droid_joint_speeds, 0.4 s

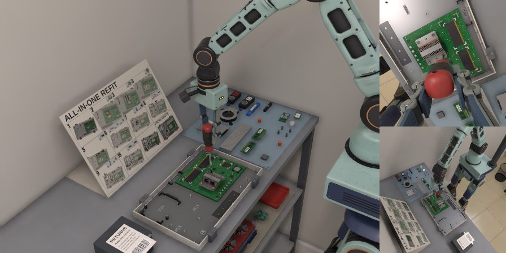R joints -7 29 6 107 -4 45 -63, 485 101 184, -2 0 -100, 98 -19 -2, 30. Torso joints 443. Base. Camera -136 1072 1077, 47 -65 -60, -83 -56 -3

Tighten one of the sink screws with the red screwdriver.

[0.11, -0.11, 0.17, -0.02, -0.10, 0.14, -0.57, 0.85, 0.000, 0.000, 0.000, 0.000]
